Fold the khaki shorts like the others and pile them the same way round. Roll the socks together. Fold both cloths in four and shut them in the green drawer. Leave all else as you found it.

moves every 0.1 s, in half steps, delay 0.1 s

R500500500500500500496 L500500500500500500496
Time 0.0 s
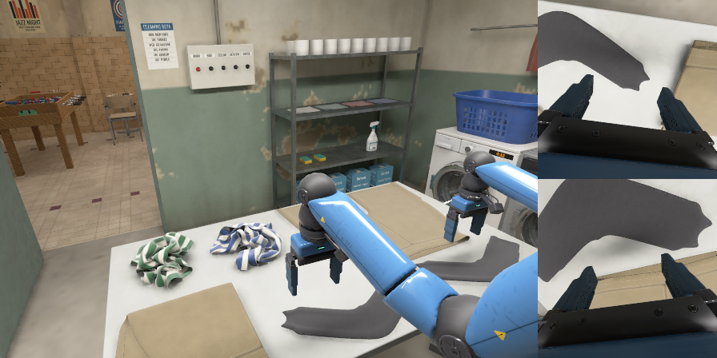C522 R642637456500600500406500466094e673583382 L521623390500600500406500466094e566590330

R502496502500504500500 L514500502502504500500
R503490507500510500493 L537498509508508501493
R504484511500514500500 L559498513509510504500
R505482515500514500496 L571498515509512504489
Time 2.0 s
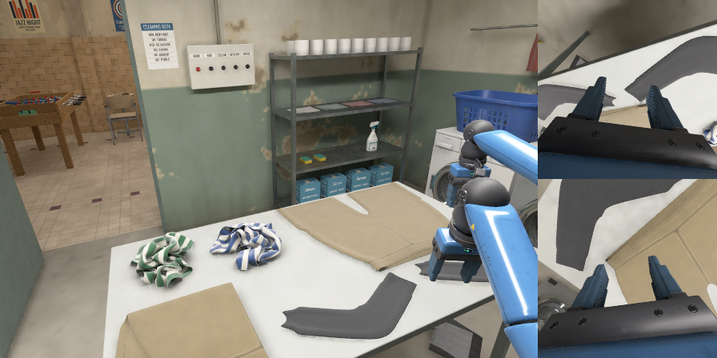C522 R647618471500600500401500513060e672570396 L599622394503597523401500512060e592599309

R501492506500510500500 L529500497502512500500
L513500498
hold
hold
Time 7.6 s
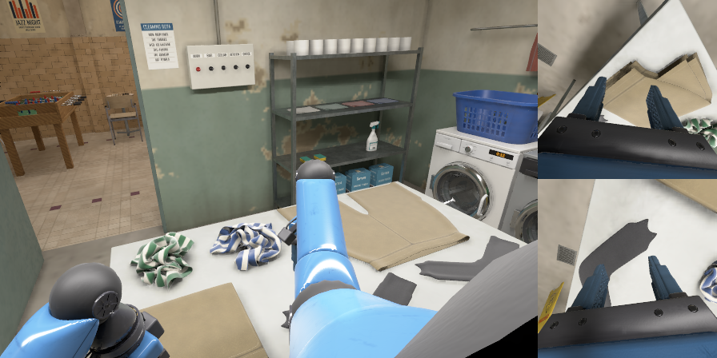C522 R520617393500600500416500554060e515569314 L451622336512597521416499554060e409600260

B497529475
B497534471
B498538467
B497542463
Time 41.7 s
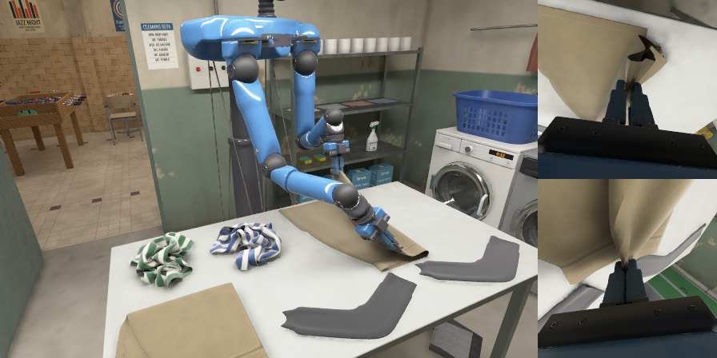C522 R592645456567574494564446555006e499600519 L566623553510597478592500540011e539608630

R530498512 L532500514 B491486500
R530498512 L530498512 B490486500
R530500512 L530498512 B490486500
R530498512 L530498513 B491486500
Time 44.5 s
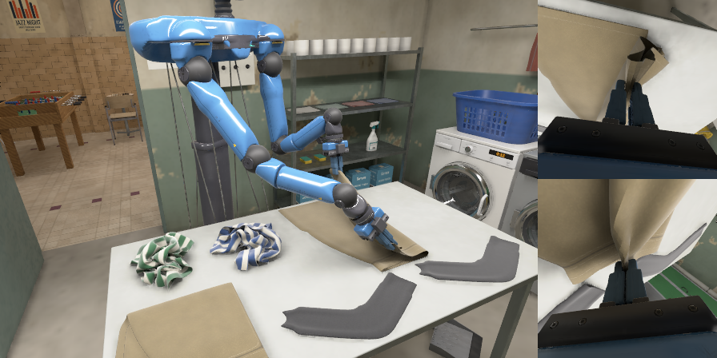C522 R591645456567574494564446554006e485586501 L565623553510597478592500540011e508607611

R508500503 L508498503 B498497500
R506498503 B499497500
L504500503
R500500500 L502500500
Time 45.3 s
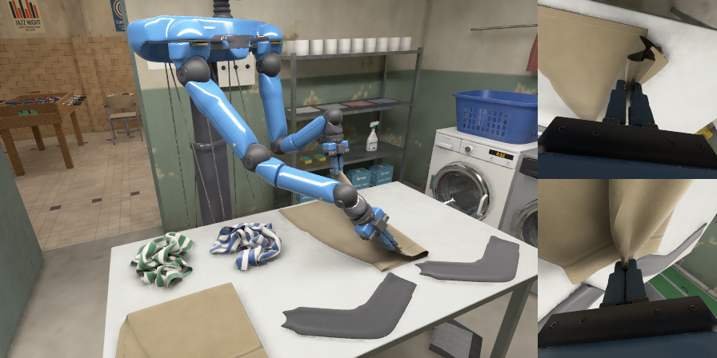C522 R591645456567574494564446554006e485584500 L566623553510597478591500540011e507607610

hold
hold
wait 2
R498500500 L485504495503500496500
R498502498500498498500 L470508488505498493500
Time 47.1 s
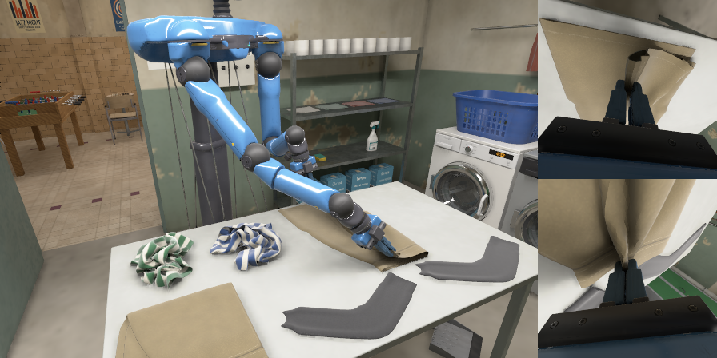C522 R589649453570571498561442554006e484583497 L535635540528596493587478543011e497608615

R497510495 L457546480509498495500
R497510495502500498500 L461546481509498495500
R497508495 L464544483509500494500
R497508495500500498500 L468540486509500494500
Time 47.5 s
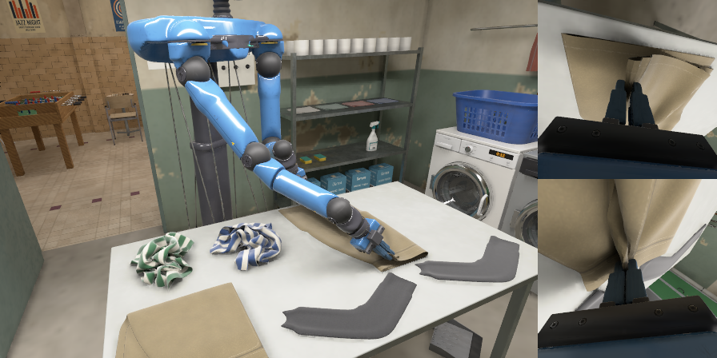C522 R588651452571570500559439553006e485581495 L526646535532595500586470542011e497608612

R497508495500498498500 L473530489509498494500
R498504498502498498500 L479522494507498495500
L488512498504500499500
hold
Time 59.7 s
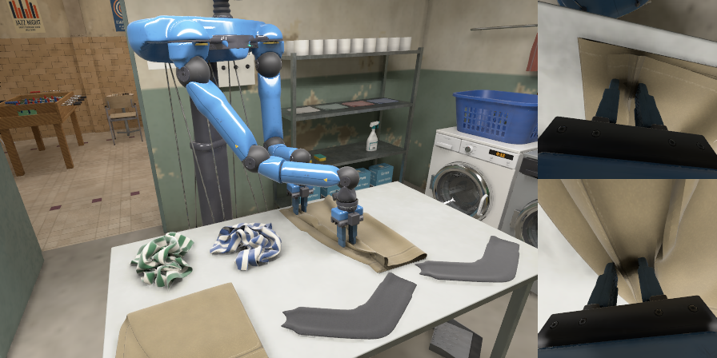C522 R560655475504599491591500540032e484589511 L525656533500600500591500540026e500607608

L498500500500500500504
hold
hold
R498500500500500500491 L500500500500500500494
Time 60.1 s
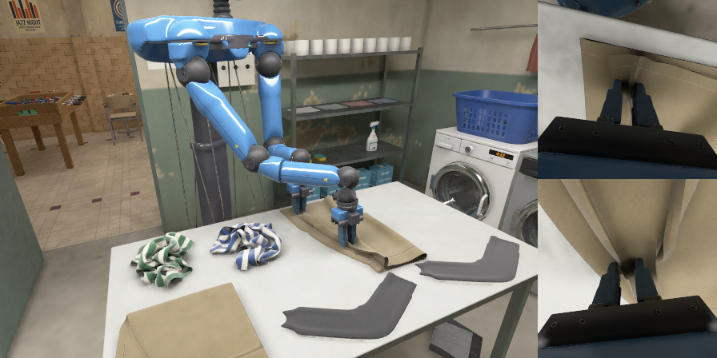C522 R560655475504599491591500540024e484589511 L524656533500600500591500540019e500607608

hold
R500500500 L500500500500500500493
hold
hold
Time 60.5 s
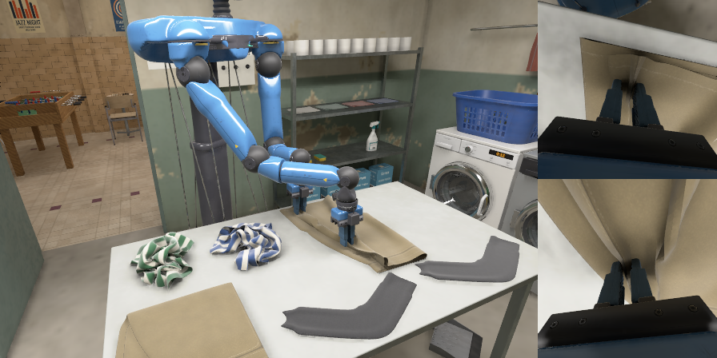C522 R560655475504599491591500540015e484589511 L524656533500600500591500540020e500607608

hold
R500500500500500500494 L500500500500500500495
hold
R500498500500500500494
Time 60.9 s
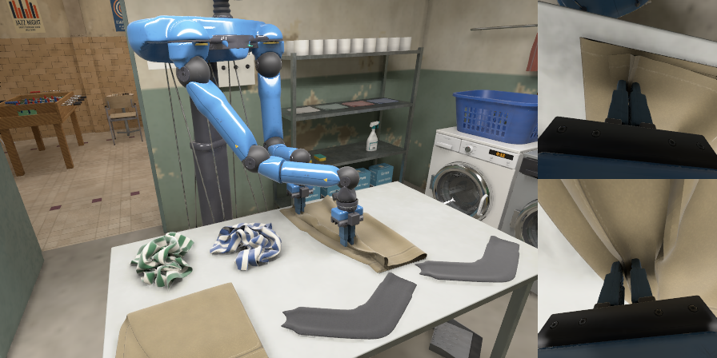C522 R560655475504599491591500540015e484589511 L525656533500600500591500540006e500607608

hold
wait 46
R500500500500500500495 L500500500500500500495
hold
hold
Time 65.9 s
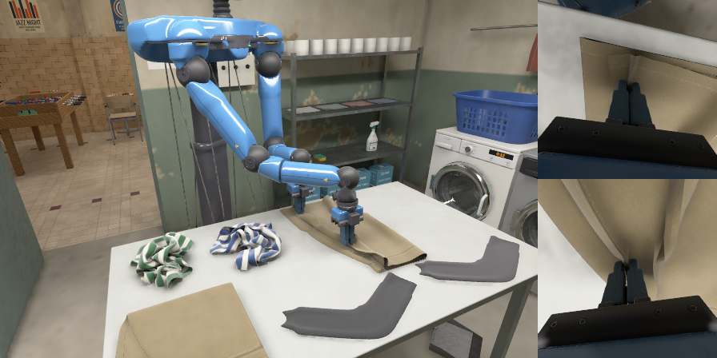C522 R560655475504599491591500540008e484589511 L525656533500600500591500540006e500607608

hold
hold
hold
hold
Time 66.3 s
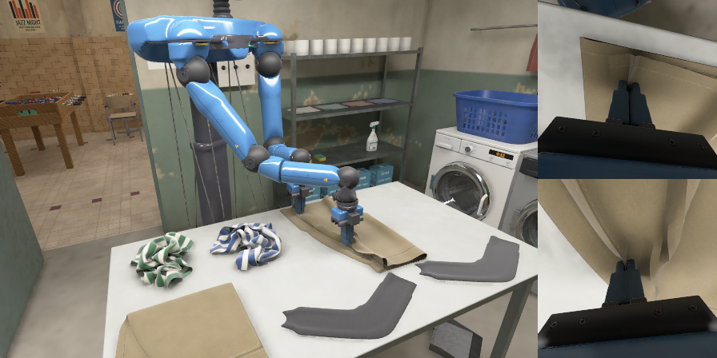C522 R560655475504599491591500540002e484589511 L525656533500600500591500540006e500607608

hold
R500500500500500500490
hold
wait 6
R494494499502498490500 L492494499501500496500
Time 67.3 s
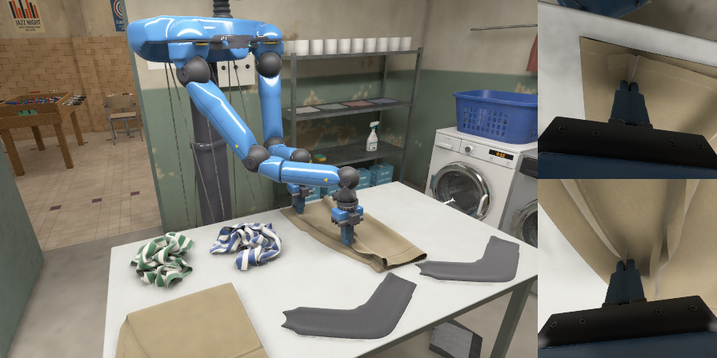C522 R560655475504599491591500540002e484589511 L525656533500600500591500540002e500607608

R491490496505498481500 L487486496499500492500
R487488496508498479500 L481482493499500492500
R487486496508498479500 L477482492499500492500
R487492494508498479500 L479488492499500492500
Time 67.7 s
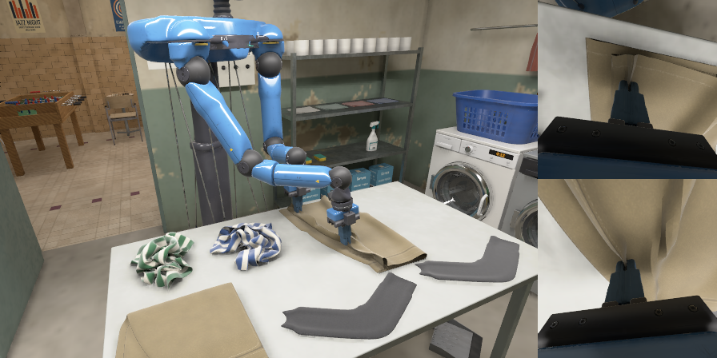C522 R558653474515599494590489542002e477594511 L522653532504600500591496540002e499607608

R487498494508496479500 L479496492501500492500
R487502494508496479500 L477504492501498492500
R485506493508498479500 L473508489501500494500
R487506494508498477500 L475508491501500494500
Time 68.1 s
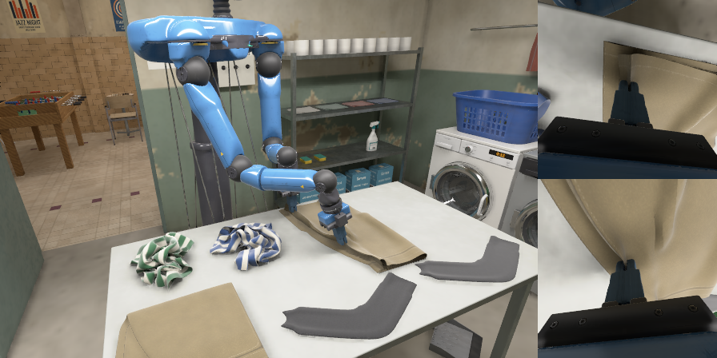C522 R555652473531595500586472542002e468598512 L517652530511599500591490541002e498607608

R489504496506498479500 L481506495501500494500
R494502497504498489500 L491502496501500496500
hold
R500500500500500500500
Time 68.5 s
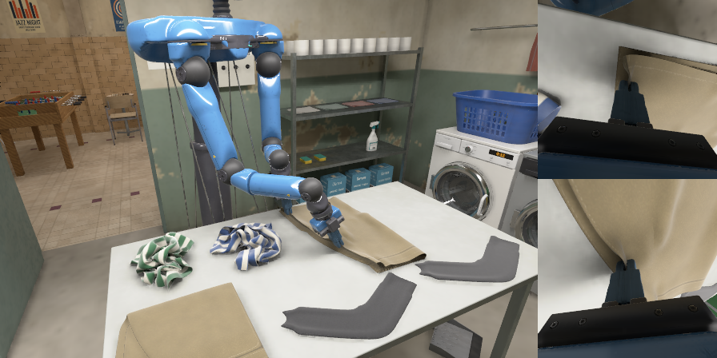C522 R553653471544590506581458542002e461601513 L513654528515599501590486541002e497607607

hold
hold
hold
hold
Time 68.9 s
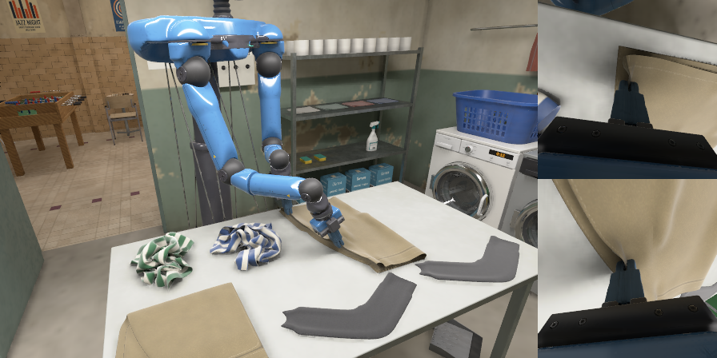C522 R553653471544590506581458542002e461601513 L513654528515599501590486541002e497607606

hold
hold
R500498500500500500510 L500500502500500500510
R500496500500500500513 L500498502500500500513
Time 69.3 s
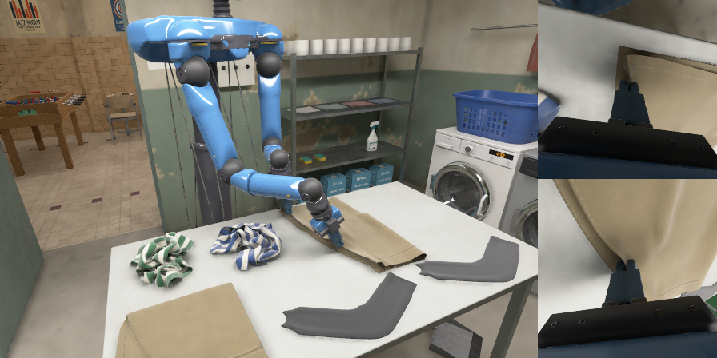C522 R553653471544590506581458542002e461601513 L513654528515599501590486541002e497607607

hold
R500496500500500500515 L498498498500500500516
R494498499 L492498497
R487500496500500500504 L487496496500500500519
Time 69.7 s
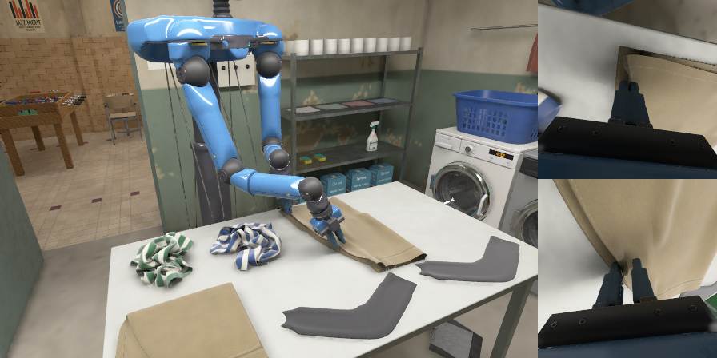C522 R553652471544590505581458542017e461601513 L513653528515599501590486541002e497607606

R483492493497500506500 L489484494495500503500
R483482493494502511503 L491472494493500507513
R485472493494502513500 L492460497493500507500
R485468493494500513503 L496456497493504507503
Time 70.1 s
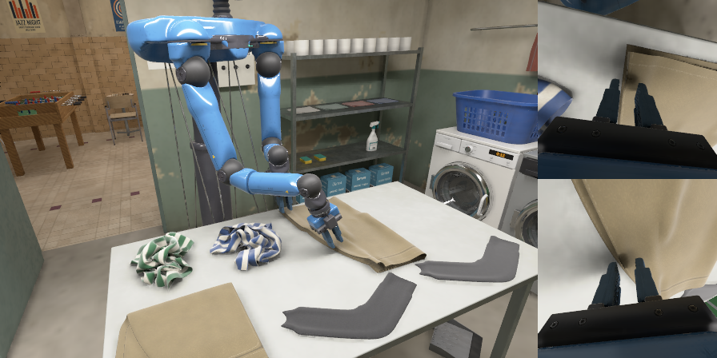C522 R549650470539592503583464542024e460601513 L510649527511599497591491541025e497607606

R489470496494490513500 L504464499495514505500
R487478502491478515503 L513476498500524502503
R487482504491472515500 L525482498500530500500
R487484506491470515504 L536484500500532498504
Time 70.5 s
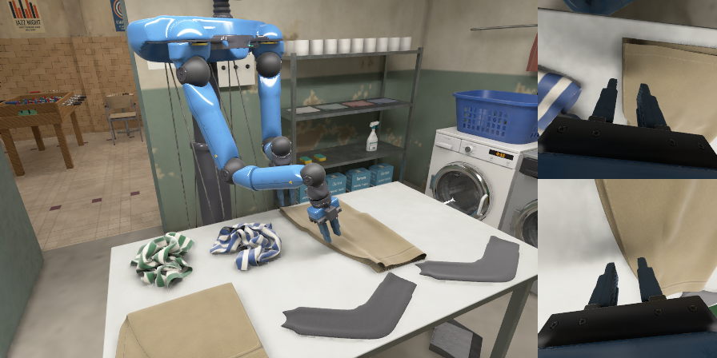C522 R546644470529596500581476554030e463600512 L512642527508599494596494529031e498607606

R488484512492468513500 L549486501500532498500
R487484516490468512503 L559486500500534500503
R487486516489468514500 L565486499500534500500
R487488516491470515503 L569488500500532498503
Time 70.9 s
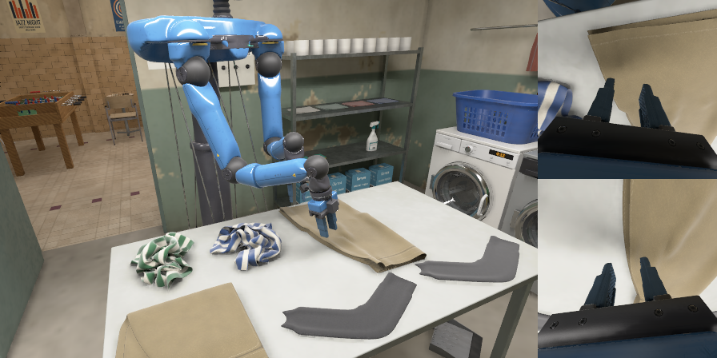C522 R543641472519598499567488573037e465600513 L524638527506599492600494503038e500607605

R487488518491470515500 L571490499502532498500
R485490518491470515504 L571492499502532498503
R487490518492470513500 L569494498500532498500
R487492516492468513500 L565494497500534498503
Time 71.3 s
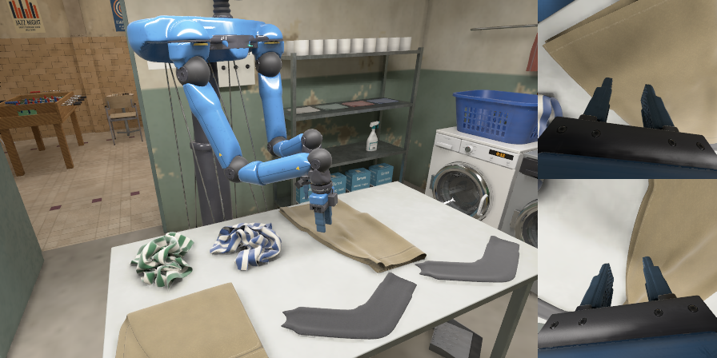C522 R540638476509600495549500587044e466599514 L540637526504600491597494478044e505605600

R489492518492468511500 L564494495502534498500
R488494520495468507505 L562496495502534498503
R488494522497466504500 L565496491502534498500
R488496524500466502500 L567496490504534499500
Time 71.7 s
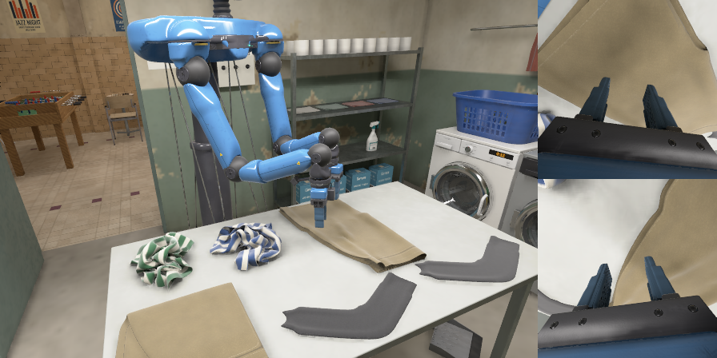C522 R538637480504600492525507597049e466600517 L554636525502600491588494453050e511603595

R490496525499466504500 L569496488504534499500
R490496525499464504505 L572496486504534499505
R489496527500464502500 L572496486504534499500
R490496525500466502503 L567498488504534499500
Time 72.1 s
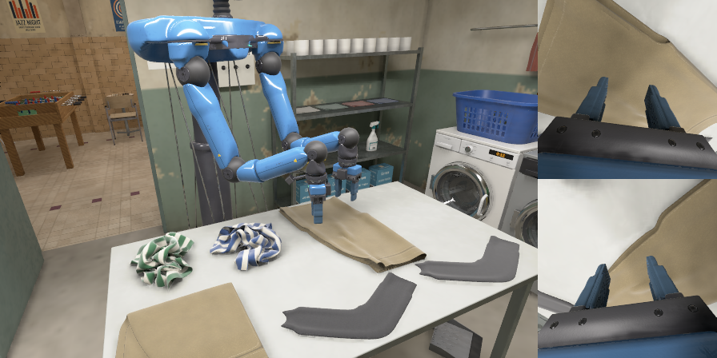C522 R535636486504600492497508600054e463602519 L570635522501600495573496431055e521598587

R490496523499466504500 L559498488504536499500
R490496521499466504500 L553496489504536499505
R493496517499466504500 L544496492504534499500
R494498511498468502500 L533498496504530499500
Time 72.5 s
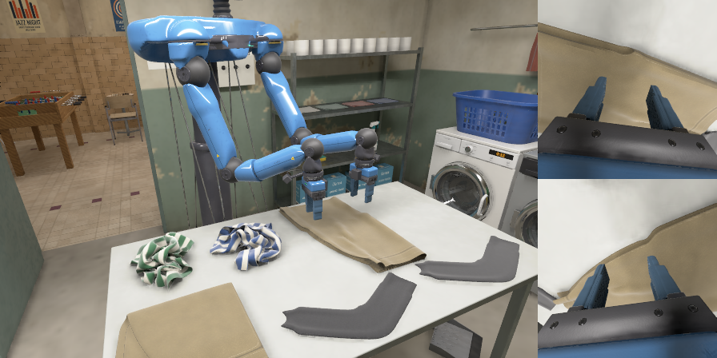C522 R533635491503600492471508595057e461603522 L583635519500600498551499414060e530591580

R497500508500482502500 L517498497502520498500
R497500504500494500503 L504498499
hold
hold
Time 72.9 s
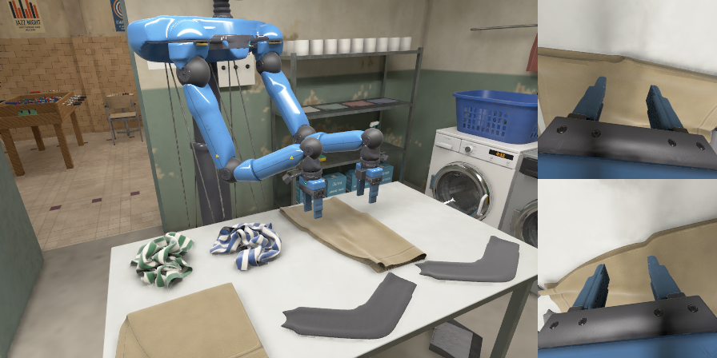C522 R533635492504600492459509591057e460603522 L586635519500600500540500408060e534589578

hold
hold
hold
hold
R489514496504494503500 L504512501
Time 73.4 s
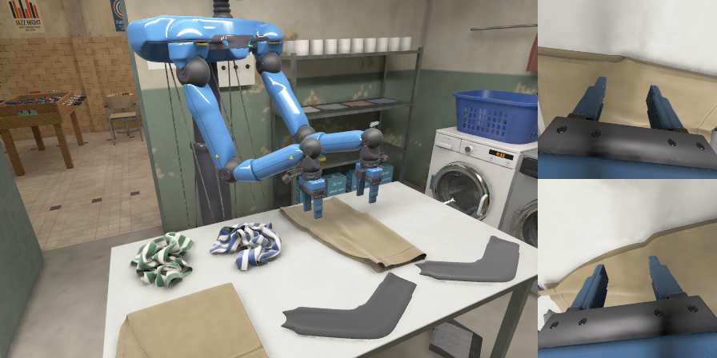C522 R533635492504600492459509591060e459603522 L586635519500600500540500408060e533589578

R475532493507488505496 L508526499500500500497
R469542490508488503500 L510534500
R470546488508488503500 L512536500
R475544493506488503500 L512534500
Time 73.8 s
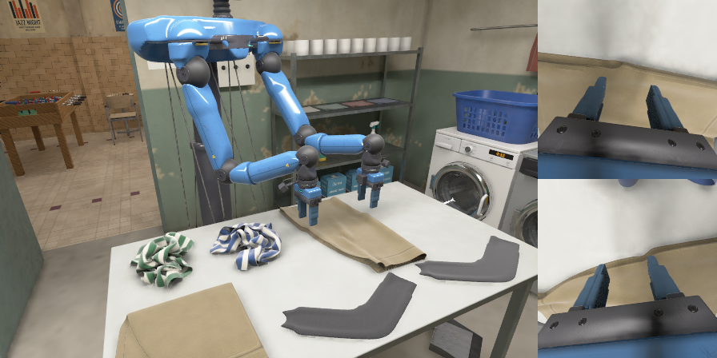C522 R527642490502600497452503588056e456604522 L588641519500600500540500408057e534588578

R486540498504490503500 L510528500
R496536501 L508524501
R500534502 L506520501
R502528500 L504516499
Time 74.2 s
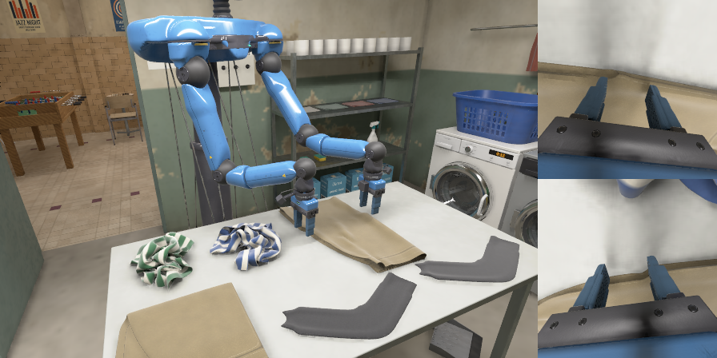C522 R525651490500600500447500585056e453605523 L590647519500600500540500409057e535587577

R504522501 L504514499
R508512503 L502512500
R511504506 L500510502
R519500509 L500508502
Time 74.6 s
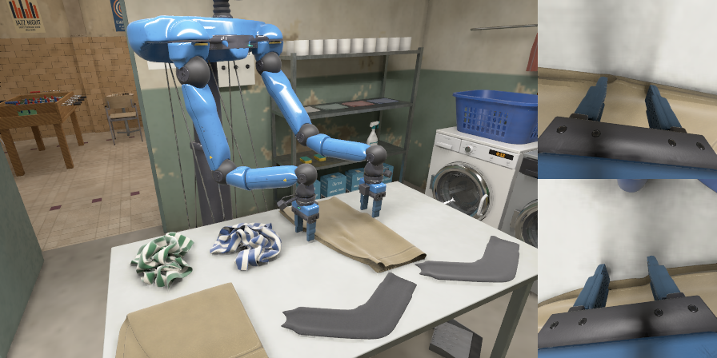C522 R526655490500600500447500585056e453605523 L591650519500600500540500408057e536587577

R525498510 L500506502
R523498510 L500506500
R519500509 L500508500
R513502506502500500497 L500508500
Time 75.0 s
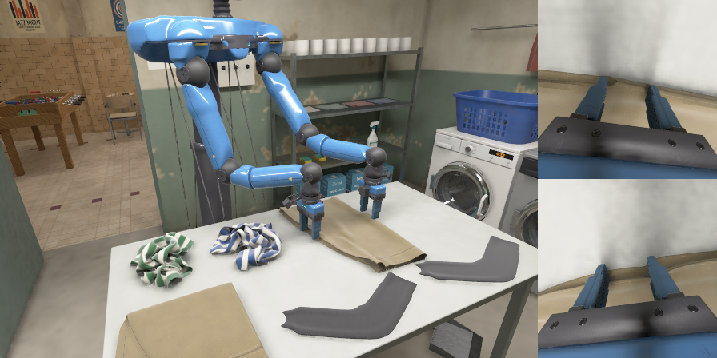C522 R531655492500600500447500585056e457604522 L591652519500600500540500408057e536587577

R506502503 L500508500
R502502500 L500512500
R500504500500500500496 L500514500500500500497
R500506500 L500512500
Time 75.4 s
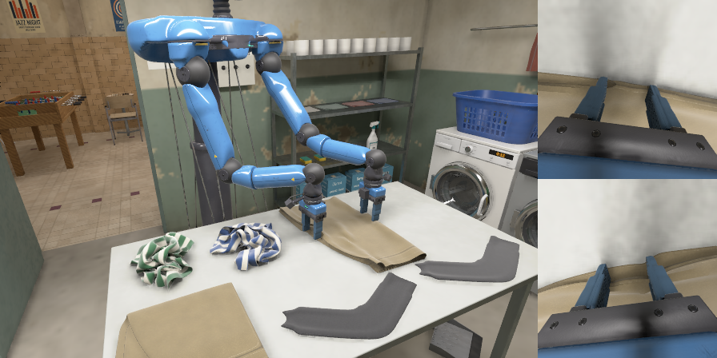C522 R532656493500600500447499585052e458604522 L591654519500600500540500408057e536586577

R500506500498500500503 L500514502
hold
R500502500500500500500 L500504502
hold
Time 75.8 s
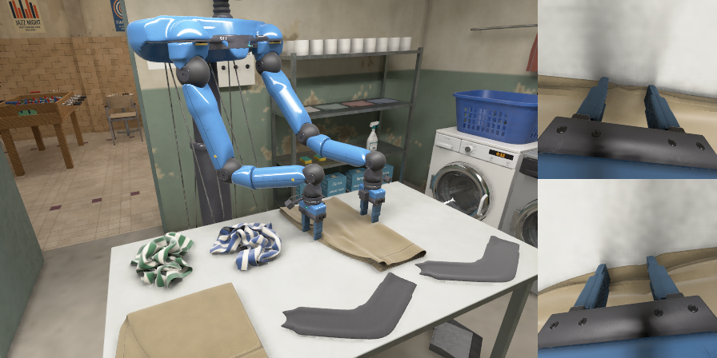C522 R532657493500600500447500585055e458604522 L591656519500600500540500408054e537586577

hold
L500502502502500500503
hold
hold
hold
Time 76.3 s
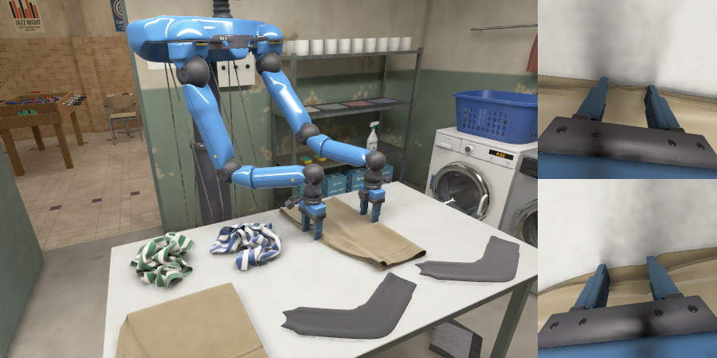C522 R532657493500600500447500585055e458604522 L591656519500600500540500408054e537586576

L500502500500500500497
hold
hold
L500500500500500500490
hold
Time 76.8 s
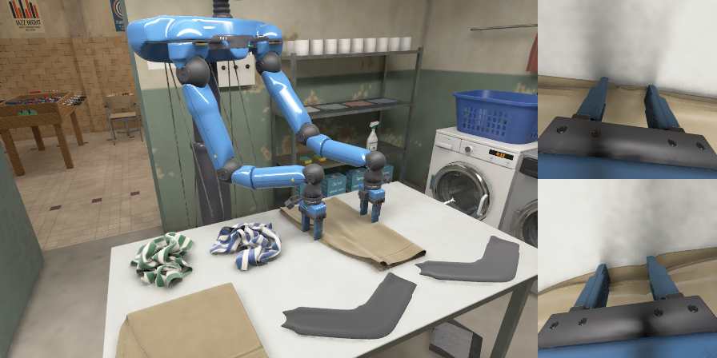C522 R532657493500600500447500585055e458604522 L591656519500600500540500408054e537586576

L500502500500500500509
hold
hold
hold
hold
